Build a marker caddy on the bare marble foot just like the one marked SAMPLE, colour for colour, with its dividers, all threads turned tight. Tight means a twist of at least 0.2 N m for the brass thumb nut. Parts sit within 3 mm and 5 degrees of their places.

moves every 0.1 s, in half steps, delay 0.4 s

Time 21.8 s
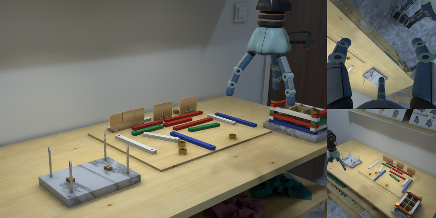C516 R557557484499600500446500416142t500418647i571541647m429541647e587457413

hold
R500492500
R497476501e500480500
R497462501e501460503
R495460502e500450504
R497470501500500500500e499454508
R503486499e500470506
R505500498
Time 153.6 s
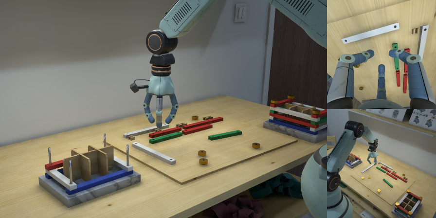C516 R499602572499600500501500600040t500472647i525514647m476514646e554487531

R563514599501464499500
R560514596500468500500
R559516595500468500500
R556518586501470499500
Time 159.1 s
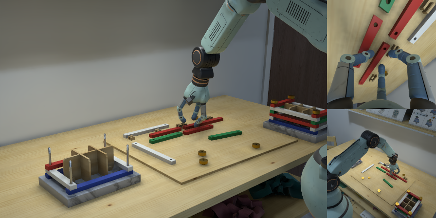C516 R525616618485597520442475577033t500475646i521512646m479512646e568498551

R510500512490500493500t500498500i503502501m497502501
R510502512488500492500t500499501i503502501m497502501
R509500514490500493500t500498501
R510502512490500493500
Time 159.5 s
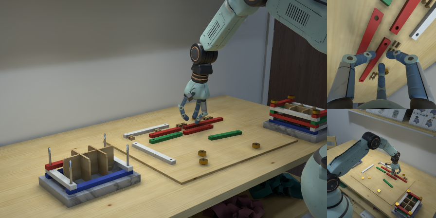C516 R526616620489598514441482579029t500476646i519511645m481511646e568501553

R509500511491500492500
R507502510491500492500
R506502508493500496500
R504500507496500496500
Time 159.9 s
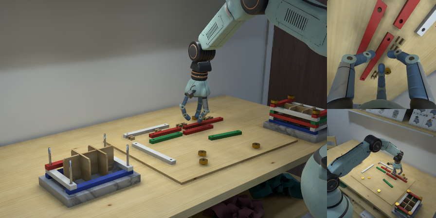C516 R529616623494600506440491580034t500475647i521512646m479513646e568506555

hold
hold
hold
R500502500
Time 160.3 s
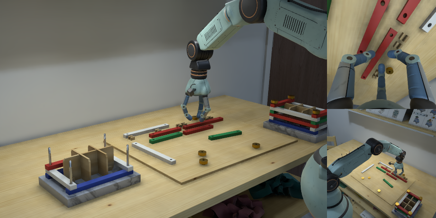C516 R531616625500600500440500580034t500475646i522512646m478513647e568513558

R500508500
R500512500
R500512500
R500512500
R501512499499502501500
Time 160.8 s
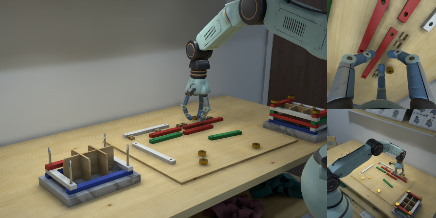C516 R531616625500600500440500580034t500475646i522512646m478513647e568514558

R500510500
R500510500
R499510499
R499512499
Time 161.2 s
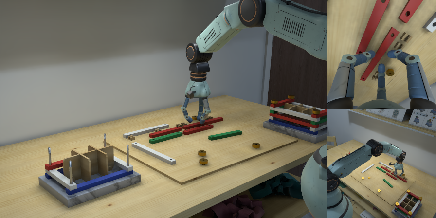C516 R531619625500600500440500580034t500475646i522512646m478513647e568516559

R500508500
R500500500
hold
hold
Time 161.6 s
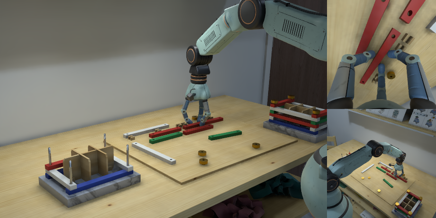C516 R530621625500600499440500580034t500475646i522512646m478513646e568517559

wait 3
Rt500504500i497498500m503498500
Ri498499500m502499500
Rt500504498i495497498m505497498
Rt500505498i494496497m507496497
R500498500i494496498m507496498
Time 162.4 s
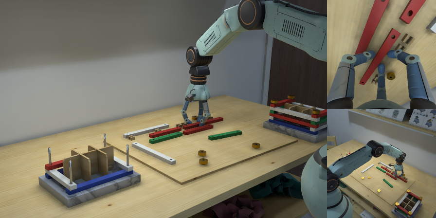C516 R530621625500600500440500580034t500475646i522512646m478512646e568517559

R498478496
R493458487t500504499i498498500m502498500
R476452461t500505499m500498500
R457458432500498500500i499498500m500497500
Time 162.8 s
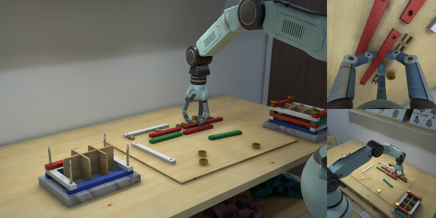C516 R530621625500600500440500580024t500479645i517510645m483510645e568517559

R446466412t500506498i499497499
R441474402i499496499m501496499
R440478398
R438478400499498499500
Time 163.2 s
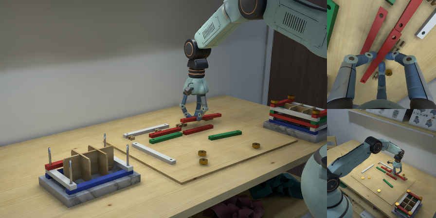C516 R527613619499600500440500580022t500479646i515510645m485510645e567510556

R440480401
R440480401500498500500
R440480401
R440478401t500505498i500496500m500496499
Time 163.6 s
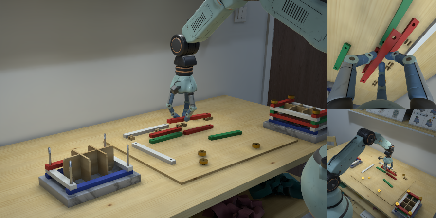C516 R512607595500600500439500580021t500479646i515510645m485510645e559495542

R440478404
R440480401497498500500
R440480401
R440480401500498500500
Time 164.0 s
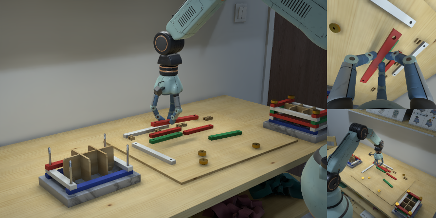C516 R501603576500600501439499579021t500479646i515510645m485510645e554489533

R438480400
R440480401
R440480401
R440480401497498500500
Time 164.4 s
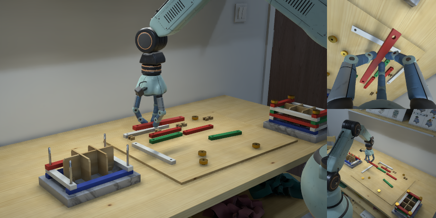C516 R487599554500600500438500578021t500479646i515509646m485509645e549485521

R440480404
R440480401500498500500
R440480401
R440480401
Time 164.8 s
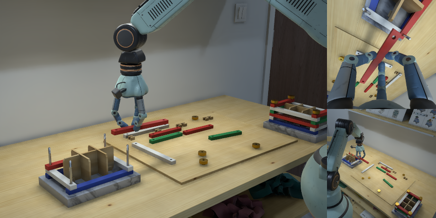C516 R474594532500600501437499578021t500479646i515509646m485509645e543485510

R443490407
R449500418499498501500i500496499m499496500
R468518447
R485530475
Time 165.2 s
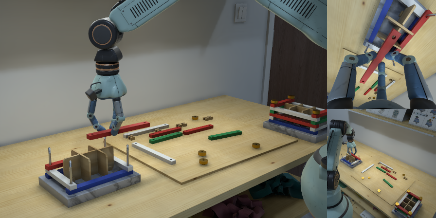C516 R461590510500600501437500577021t500479646i515509646m485509645e537488499

R496524493
hold
hold
hold
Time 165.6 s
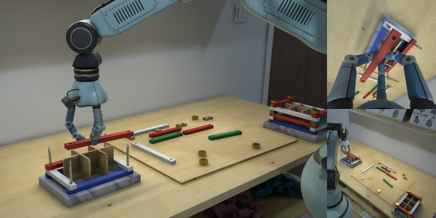C516 R452591495500600500436500577022t500479646i515509645m485509646e531495490

R501504496501498499500
R503508489504498496500
R503508486504498496500
R501506487503498497500
R500506494
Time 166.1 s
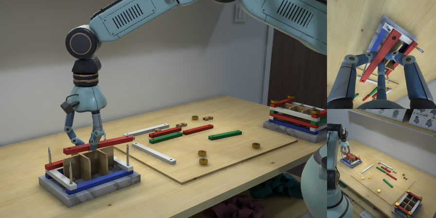C516 R451593494500600500436500577022t500479646i515509645m485509646e530497490

R500508500
R500510500
R500512500
R500514500
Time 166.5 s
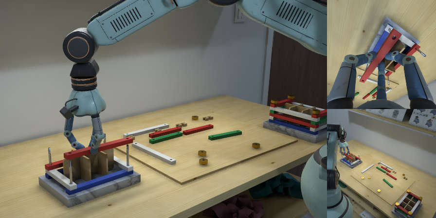C516 R452595492503600503434500576022t500479646i515509645m485509646e529498488

R500514500
R500510500
hold
hold
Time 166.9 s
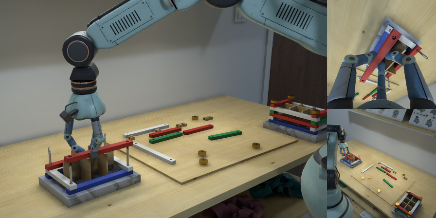C516 R452597492503600503434500576022t500479646i515509645m485509646e529499488

hold
hold
R500502500
R500504500499500499500
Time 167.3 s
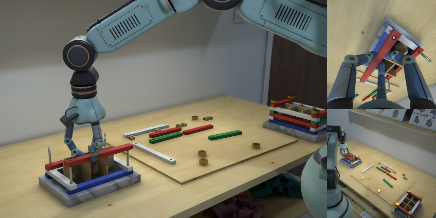C516 R452599492503600503435500576022t500479646i515509645m485509646e528500488

R500508500
R500510500
R500510500
R500506500
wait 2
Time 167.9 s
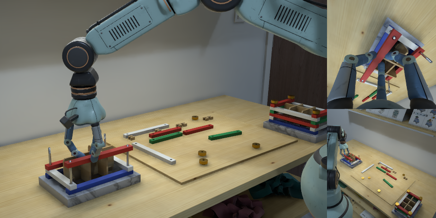C516 R452601492503600502434501576022t500479646i515509645m485509646e528502488

R501516499
R501532499503500500500
R500538500
R500534500
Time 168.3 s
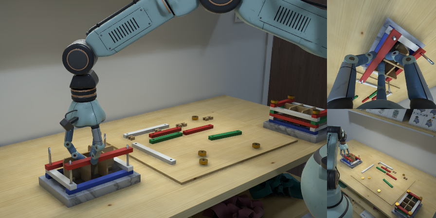C516 R452601492503600502435501576022t500479646i515509645m485509646e528502488

R500528500
R500518500
R500510500
hold
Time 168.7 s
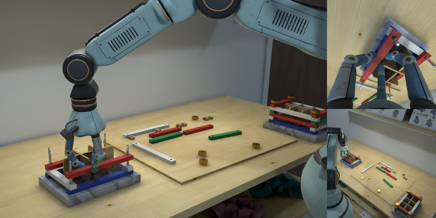C516 R452608492503600503435500576022t500479646i515509645m484509646e526505488

hold
Rt500505498i501497500m500497499
Rt500502500i500499500m500499500
Rt500499500i501501500m499501500
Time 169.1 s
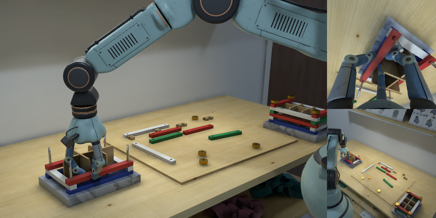C516 R452611492503600503435500576022t500478647i515510645m485509646e525508488

Rt500497500i503502500m497502500
Rt500496500i504502500m496502500
hold
Rt500499500i503501501m496501501
Ri503501501m497501501
Ri503501501
Rm498501500
R500494500m499501500
R500474500
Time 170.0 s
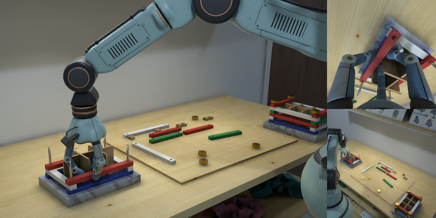C516 R452611492503600503435500576032t500475647i520512646m479511646e525508488

R504452504
R515430522
R527418547
R543432574499500501500
R554454594
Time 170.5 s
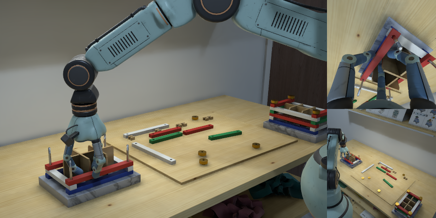C516 R452609492503600503435500576034t500475647i521512646m478512646e526506488

R560474602
R560488602
R562494603500500500500
R562496606
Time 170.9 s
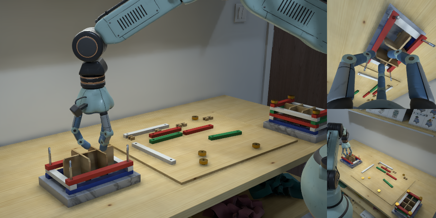C516 R457594501502600503434499576034t500475647i521512646m478512646e533493493

R563498605499502499500
R563500605499502499500
R562500603500500500500
R562500603
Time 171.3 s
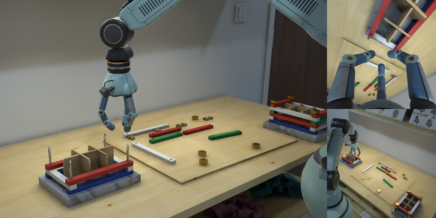C516 R471590524501600502434499575034t500475647i521512646m478512646e542484504

R560500602500500500500
R560500605
R562500603
R562502603500500500500
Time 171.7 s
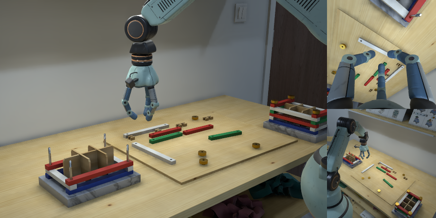C516 R487590550501600501435500576034t500475647i521512646m478512646e551480518

R557502596
R556504595500502500500
R552504588
R547508578
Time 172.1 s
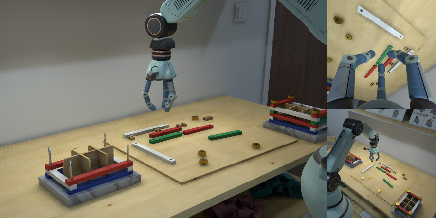C516 R499590570501600501435500576034t500475647i521512646m478512646e556481526

R537510560
R524514539500500500500
R510510518
hold
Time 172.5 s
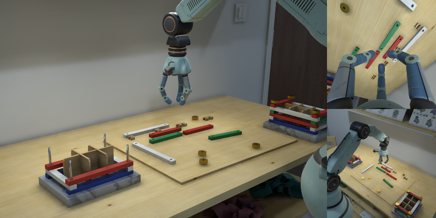C516 R511591591500600500435500576034t500475647i521512646m478512646e562485536

R500500500
hold
hold
B500505500
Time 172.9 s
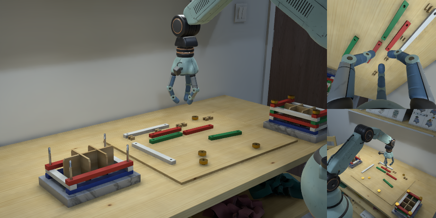C516 R517593600500600500435500576034t500475647i521512646m478512646e564489541

B501512500
B501520500
B501526501
B502530501
B502529500
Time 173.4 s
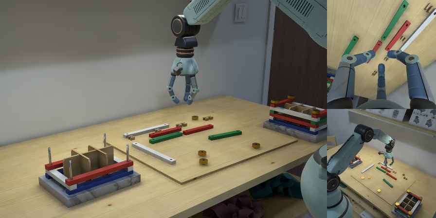C516 R516593600500600500435500576034t500475647i521512646m478512646e563489541

B501526500
B501520500
B501512500
hold
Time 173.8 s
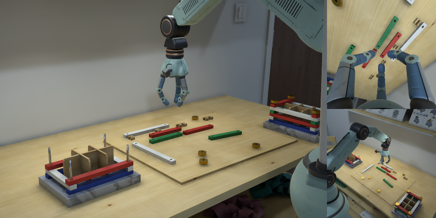C516 R505593591500600500435500576034t500475647i521512646m478512646e552489532

hold
hold
hold
hold
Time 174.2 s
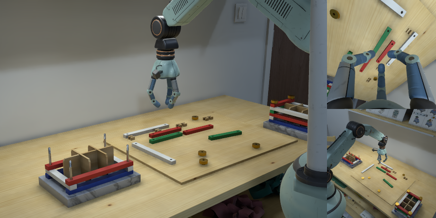C516 R500593587500600500435500576034t500475647i521512646m478512646e548489529

hold
hold
R500520500
R500542500
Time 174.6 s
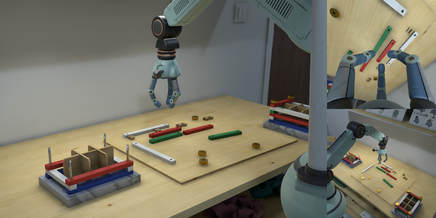C516 R501593588500600500435500576034t500475647i521512646m478512646e548489529

R500554500
R500560500
R501562499
R501560499
